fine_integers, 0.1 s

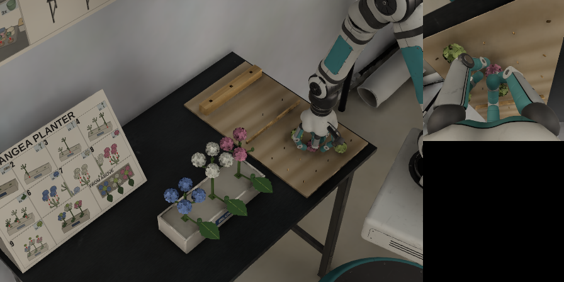R 410 -133 40, 0 0 -100, 100 5 0, 36, tips 0 -24 147, -10 6 124, 18 25 147, 13 -18 98, -29 -9 147. Base. Camera 37 1121 1545, 32 -56 -76, -87 -49 0
41019,-13301,4006,21668,22747,-51,3574,0,-2448,14666,-1017,643,12390,1841,2529,14674,1254,-1789,9833,-2890,-893,14653,0,0,0

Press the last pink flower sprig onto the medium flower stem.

41004,-13271,3357,21706,22733,-38,3532,0,-2442,14667,-1090,635,12244,1823,2548,14667,1180,-1695,10114,-2943,-870,14656,0,-6,0
